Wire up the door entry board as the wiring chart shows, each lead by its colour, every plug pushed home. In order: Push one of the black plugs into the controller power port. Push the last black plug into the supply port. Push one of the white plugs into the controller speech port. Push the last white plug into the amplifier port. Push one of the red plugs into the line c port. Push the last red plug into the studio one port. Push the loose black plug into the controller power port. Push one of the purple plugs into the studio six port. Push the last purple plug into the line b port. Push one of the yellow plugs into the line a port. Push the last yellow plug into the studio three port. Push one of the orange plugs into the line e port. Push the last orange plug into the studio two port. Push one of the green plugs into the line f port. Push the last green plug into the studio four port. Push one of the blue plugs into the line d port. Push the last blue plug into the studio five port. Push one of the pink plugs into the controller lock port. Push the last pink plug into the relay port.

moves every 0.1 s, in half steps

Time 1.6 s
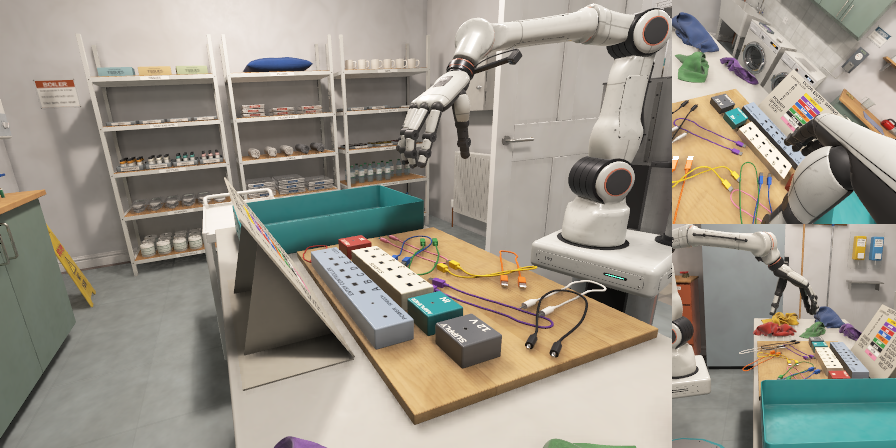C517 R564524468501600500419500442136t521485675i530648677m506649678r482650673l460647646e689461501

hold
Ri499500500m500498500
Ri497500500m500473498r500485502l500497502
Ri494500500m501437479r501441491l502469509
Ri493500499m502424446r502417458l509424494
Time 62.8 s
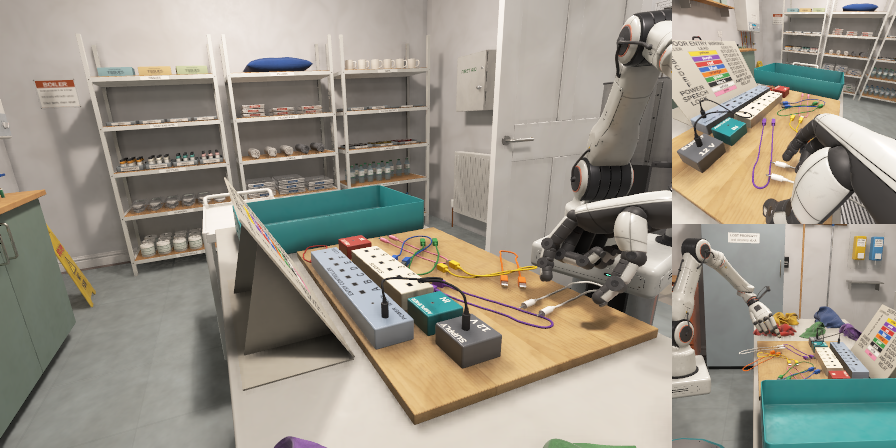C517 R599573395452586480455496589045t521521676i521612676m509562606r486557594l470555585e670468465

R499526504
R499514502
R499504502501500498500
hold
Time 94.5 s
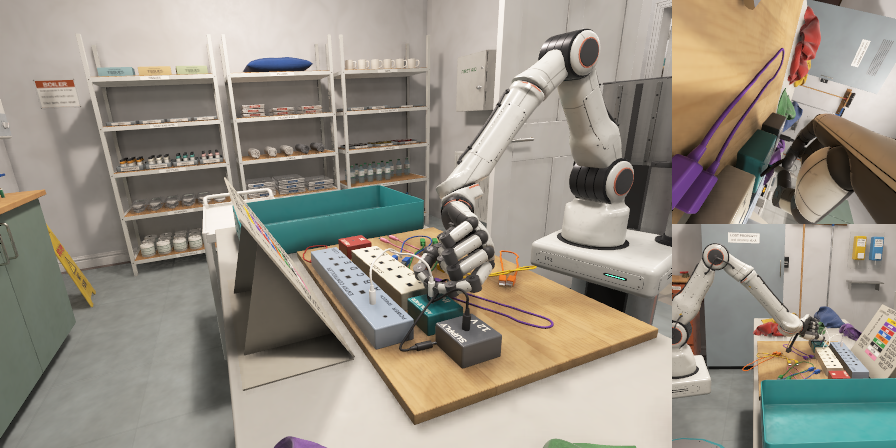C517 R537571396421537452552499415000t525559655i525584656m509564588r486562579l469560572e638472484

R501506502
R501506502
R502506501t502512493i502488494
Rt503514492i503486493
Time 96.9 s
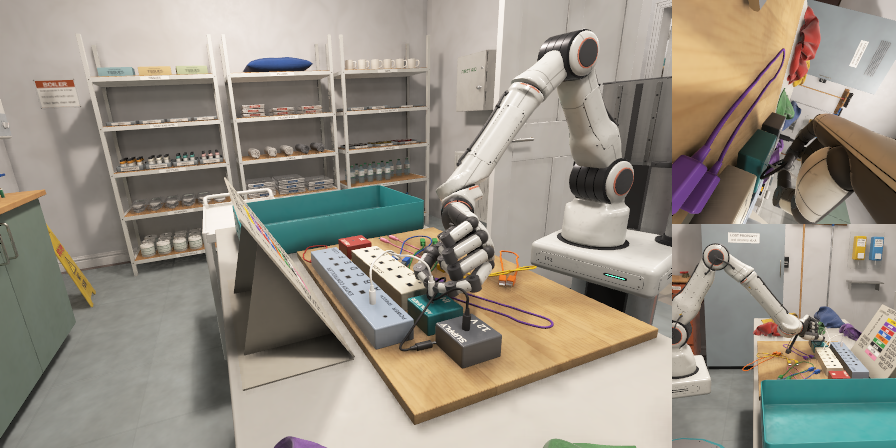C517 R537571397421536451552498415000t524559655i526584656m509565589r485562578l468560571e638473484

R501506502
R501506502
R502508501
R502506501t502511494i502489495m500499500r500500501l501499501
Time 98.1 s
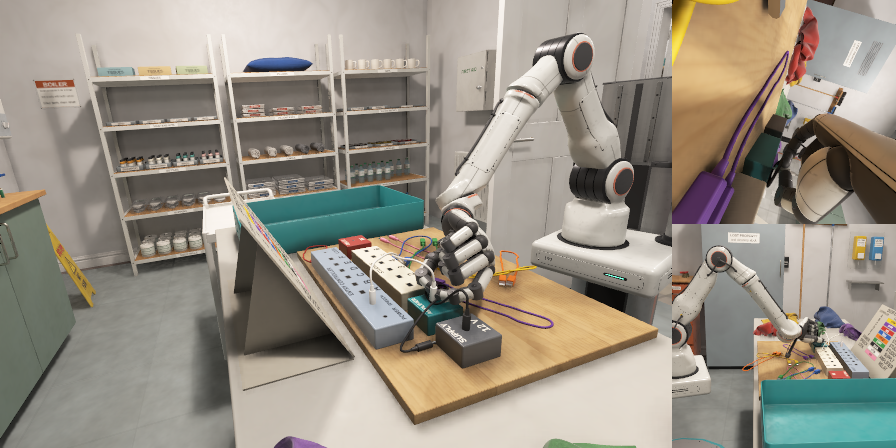C517 R538574397421534449552493415000t522560655i529585658m509564589r486561579l468559572e635474483

R501526502
R501528502
R501524502
hold
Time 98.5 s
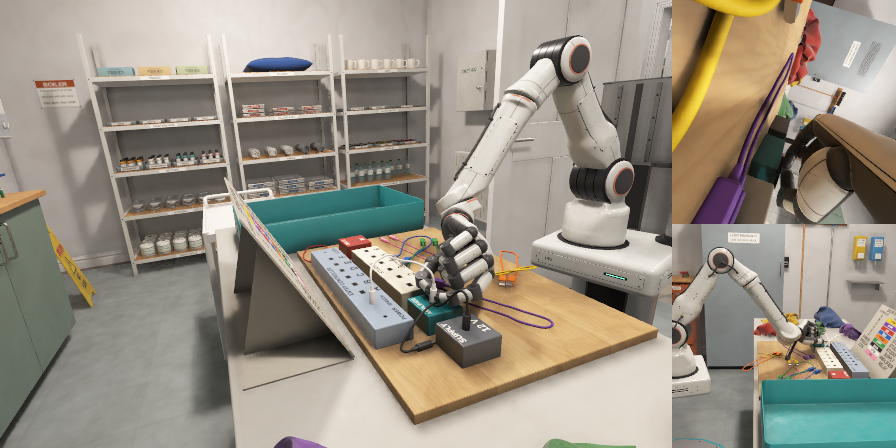C517 R538576397421533448552493415000t519561654i525585657m509564589r486561579l468559572e633476483

R500510500
R500500500
R499496502
hold
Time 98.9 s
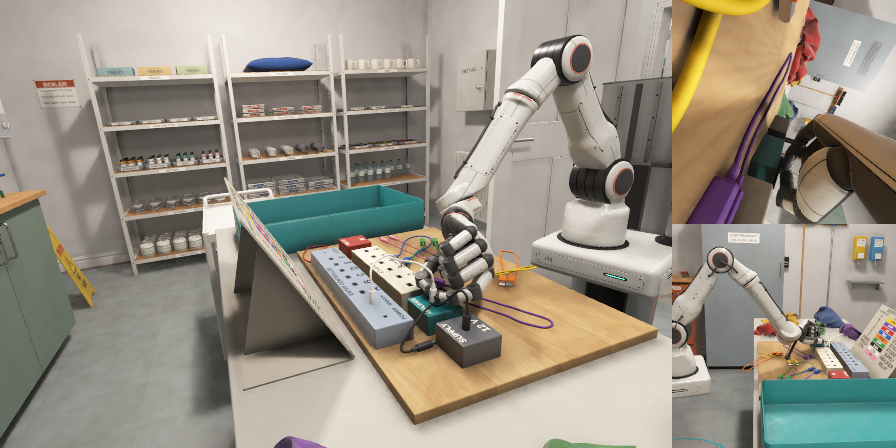C517 R538576397421534449552493415000t520560655i526584657m509564589r486561579l468559572e634475483

hold
hold
Rt507517489i503480489m500500502r500499502l501499502
R502498501t505504495i501490494m500499508l501499504
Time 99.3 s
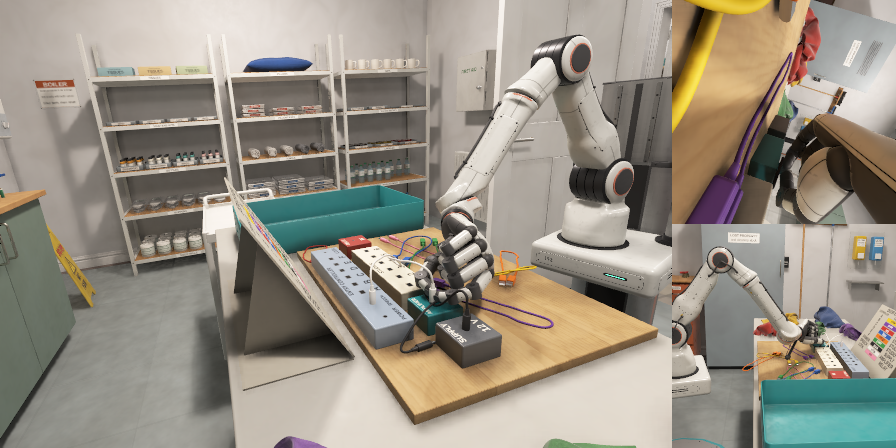C517 R538576397421534449552493415000t520560655i525584657m509564590r486561581l469558573e634475483

Rt504491500i500499498m500496512r500495509l501499507
Rt504488501i500502500m500498511r500498507l501497509
Rt503488501i500503500m499500508r500499505l501498507
Rt501494500i500503500m499502505r500500503l501498504
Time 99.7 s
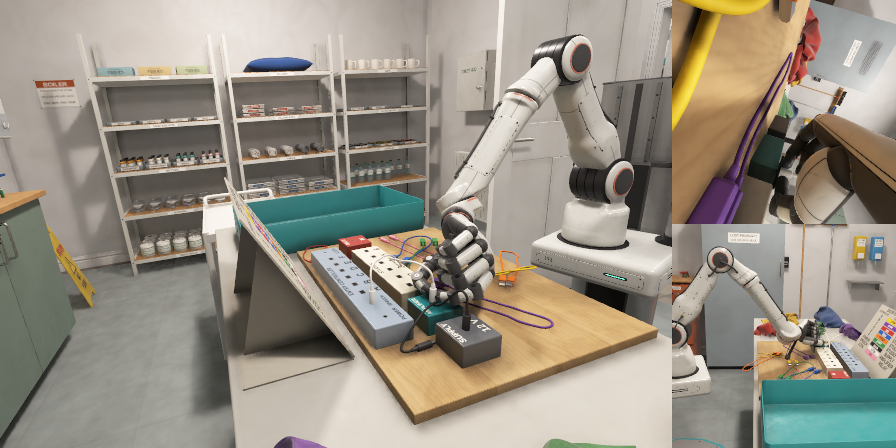C517 R538576397421534449552493415005t525547655i525586656m509561603r486558589l469556583e634475483

Rt500498500i500502500m500501503r500500503l501500502
Ri499500500r500500503
R510494507r500500503
R523486515i500499500r500500503
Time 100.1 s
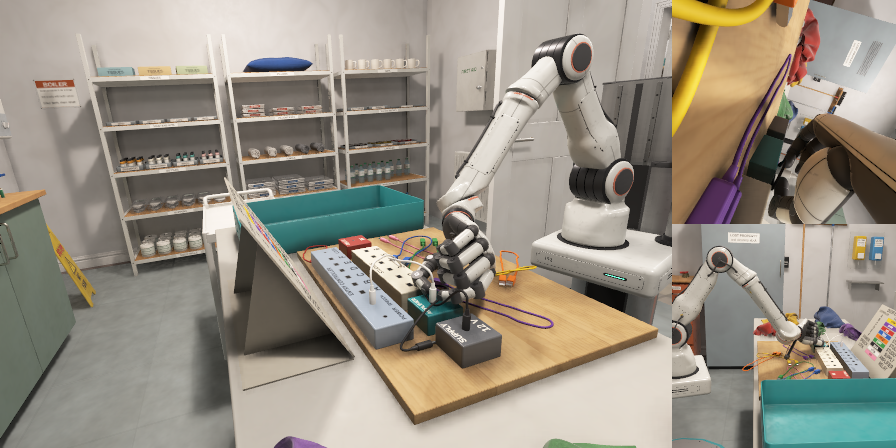C517 R539575398421534449552493415007t525546655i525587656m509562605r486557593l470556584e634475483

R537478524t499501500
R545474530t500501500i500499500
R542476527
R532482520
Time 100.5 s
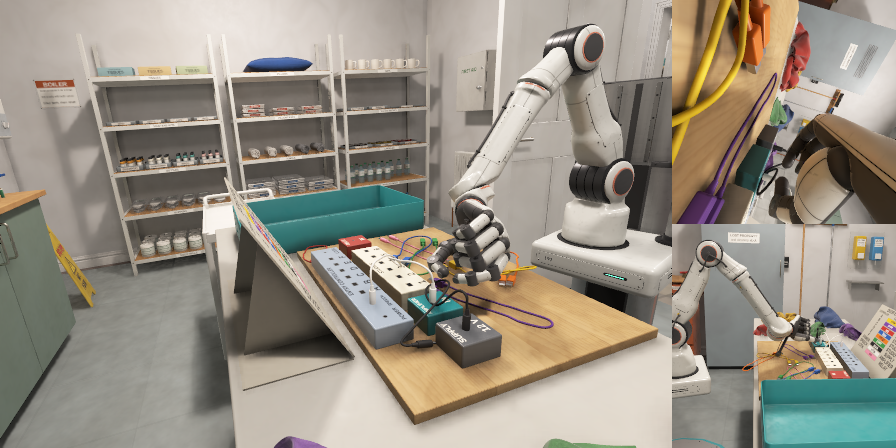C517 R548570403421534449552493415006t524547655i525587657m509562605r486557594l470556584e643469487

R517490512
hold
hold
hold
R502498501
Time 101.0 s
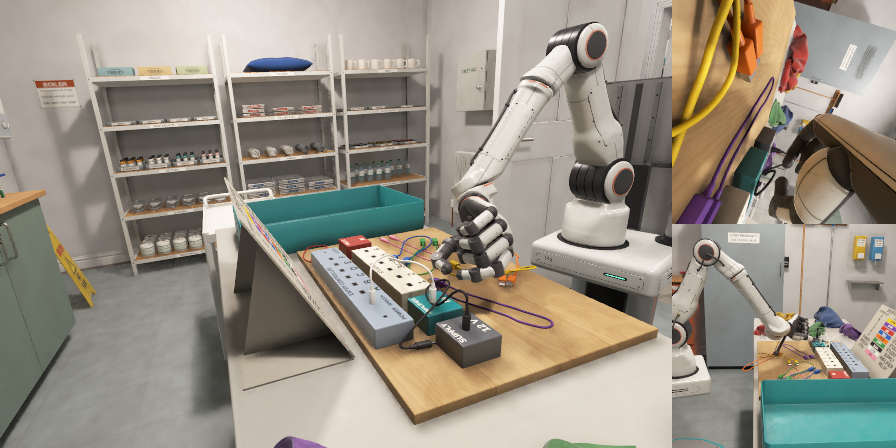C517 R549569404421534449552493415006t525547655i525587657m509562605r486557594l470556584e645468488

R500498500500502500500
R493502496501504498500
R486504490504504495500
R479506485504506493500
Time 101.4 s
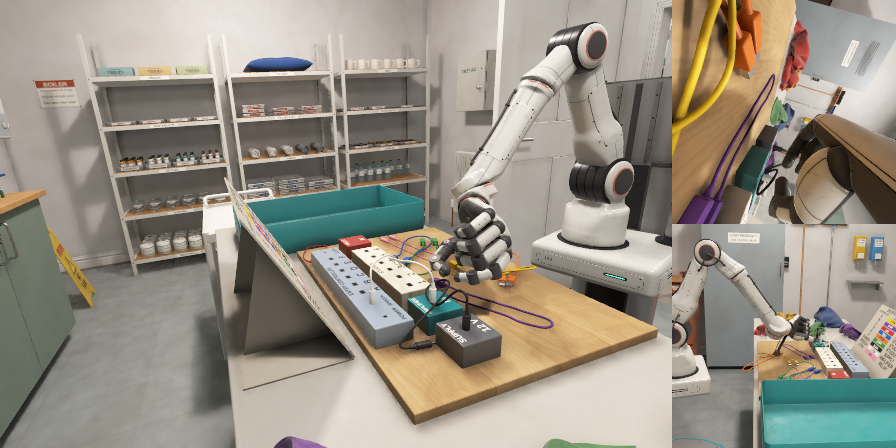C517 R548570404420535451550493414006t525547655i525587657m509562605r486557594l470556584e645469487

R474506482502510492500
R473510479503512490500
R472510477505512491500
R477506480504510493500
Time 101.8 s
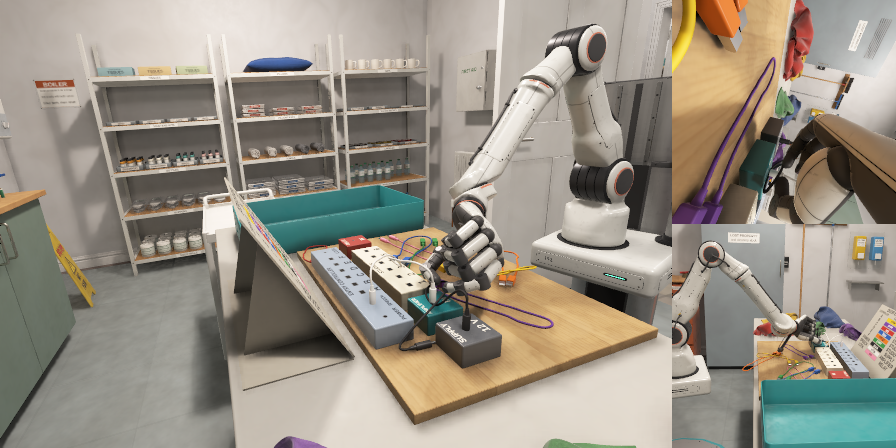C517 R541573399420543459542493410006t525547655i525587657m509562605r486557594l470556584e642470484

R481504486502508492500
R486504490502506494500
R492502493501504498500
hold
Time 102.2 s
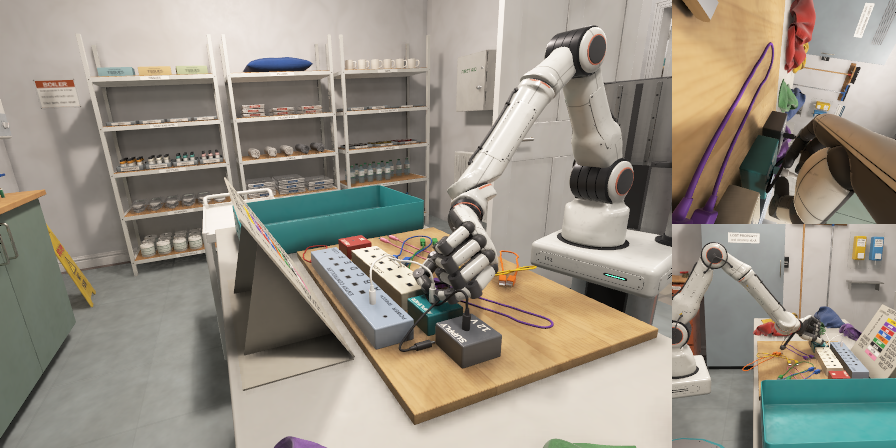C517 R537574396420547463538492408006t525547655i525587657m509562605r486557594l470556584e641471482

R500498500500500500500
hold
R501498502
hold
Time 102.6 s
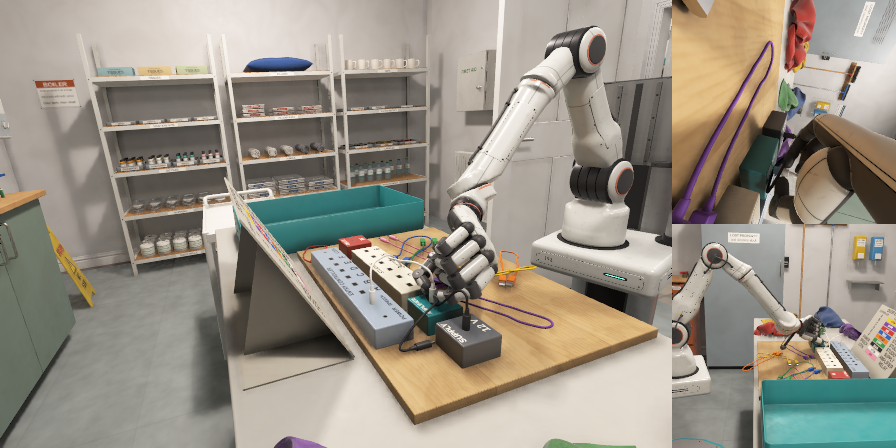C517 R537575396420547464537492408006t525547655i525587657m509562605r486557594l470556584e641471482

hold
hold
R501498502
hold
hold
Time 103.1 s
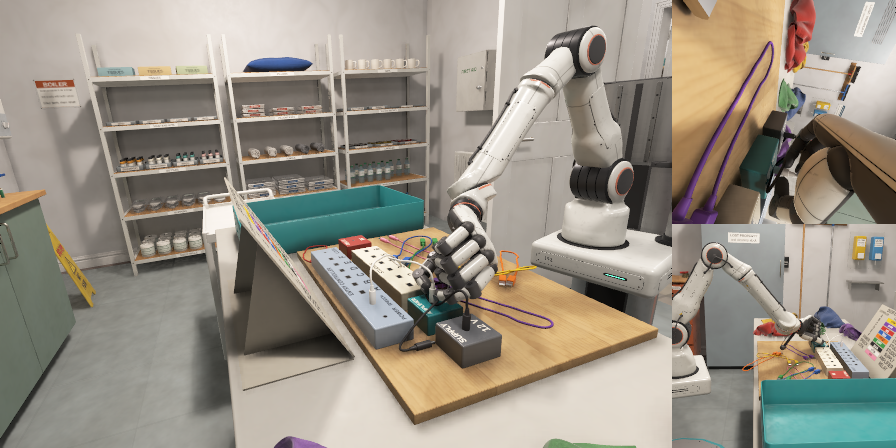C517 R537575396420547463538492408006t525547655i525587657m509562605r486557594l470556584e641471482

R502496501501496498500
R502496501502490494500
R501498502504488493500
R501500502504490493500
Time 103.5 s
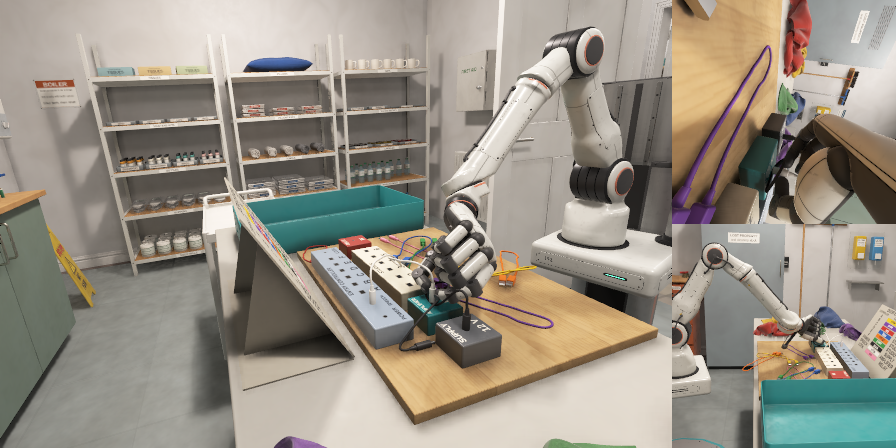C517 R537574396423550460543493410006t525547655i525587657m509562605r486557594l470556584e640472483

R502498501501494496500
hold
R501498502
Rt500502500i500497500
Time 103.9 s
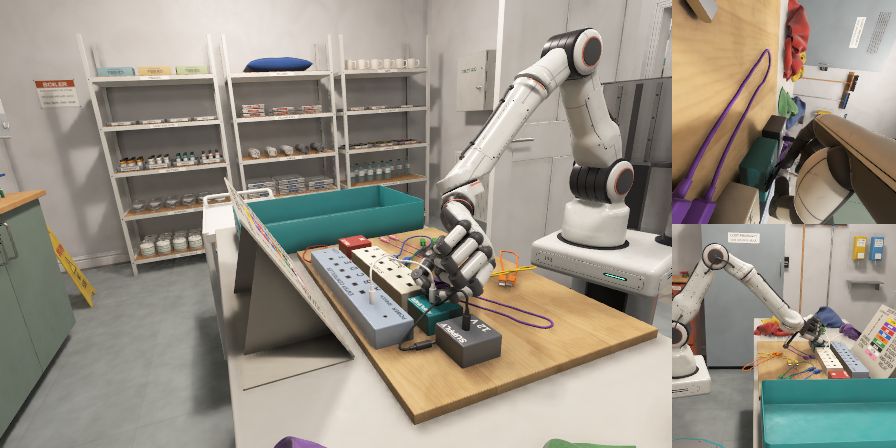C517 R537575396425552458545492411005t525547655i525587657m509562605r486557594l470556584e639472483

Rt500504500i501495500
Rt500504500i501495500
Rt500504500i501495500
Rt500503500i500495500
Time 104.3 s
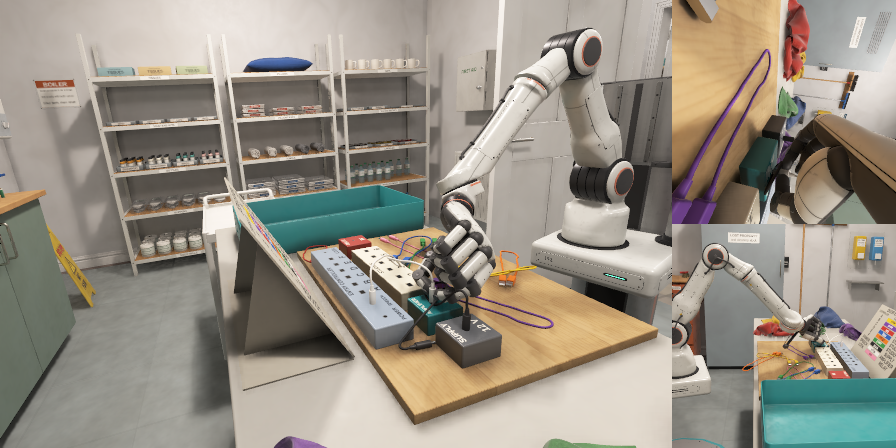C517 R537575396425552458545492411000t525552655i526581657m509562605r486557594l470556584e639472483

Rt500503500i500500499
Rt501507496i502491495m500500498r500500498l500500499
Rt502516491i503483490m500499495r500500496l500500496
Rt503521488i504477487r500500496l501501496
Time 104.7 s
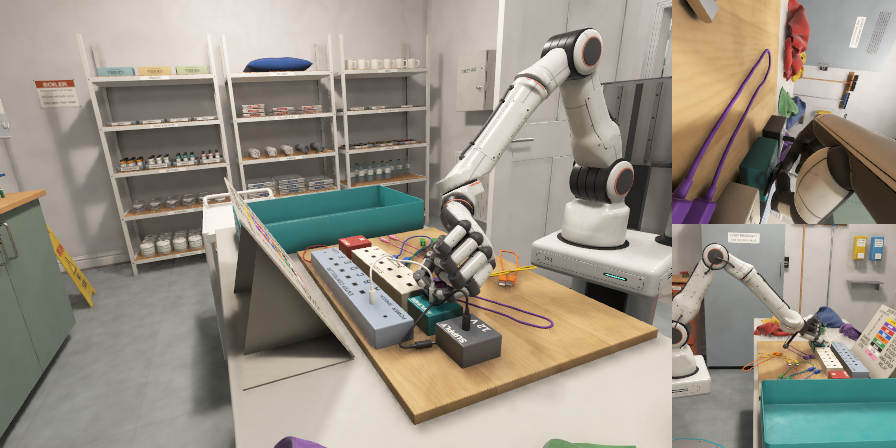C517 R537575396425552458545492411000t525554654i526579656m509562603r486557592l470556583e639472483

Rm500500495r500500496l501501496
Rt503521488m500500495r500500496l501501497
Rm500500496r500500496l501501497
Rm500500496r500501496l500501497
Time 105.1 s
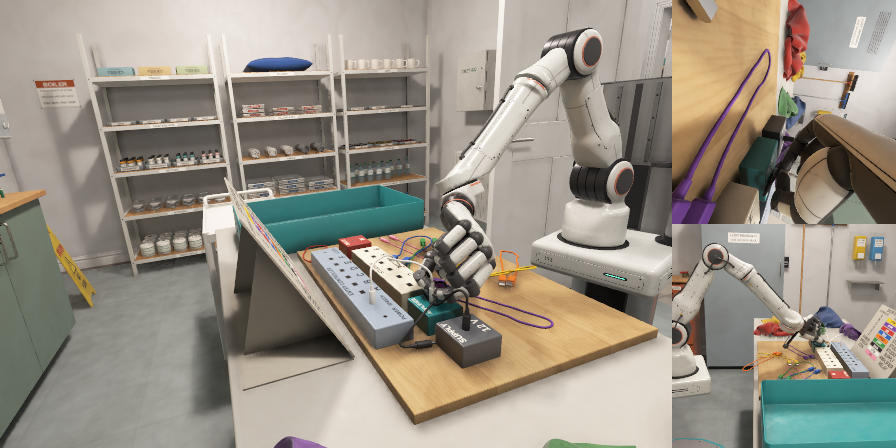C517 R537575396425552458545492411000t525554654i527579656m509561596r486557586l470557577e639472483

Rm500500496r500501496l500501497
R501504502m500500496r500501496l500501497
R502510501m500501496r499501496l500501497
R502516501
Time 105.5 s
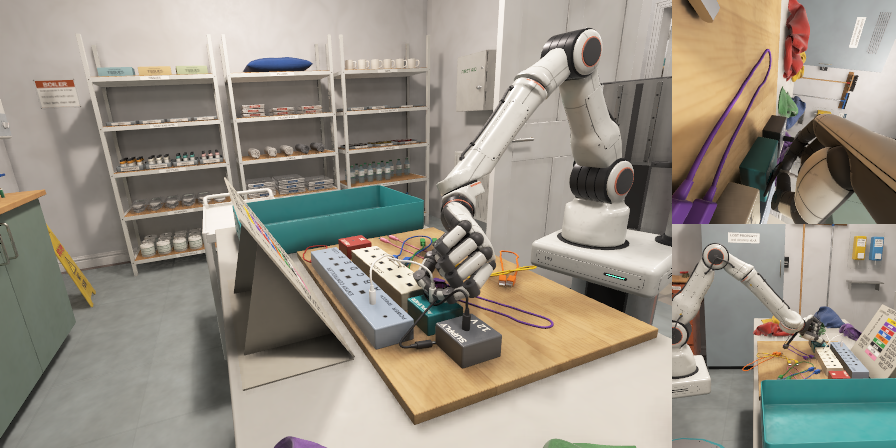C517 R537575396425551458545492411000t524554654i527579656m509562591r486559581l469559573e639472483

R502520501t503521488m500502498r499502498
R501524502
R501526502
hold
